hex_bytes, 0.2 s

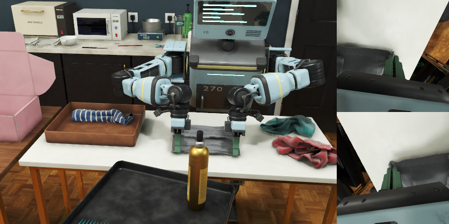R 39 657 1066, -3 95 -31, 10 31 95, 3. L 253 658 1048, -3 95 -30, -9 -30 -95, 3. Base. Camera 1477, 0 43 90, 100 -1 0

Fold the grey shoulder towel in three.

7FD8207F78B48097FAFA68047E27F174E7F3803F97800800800
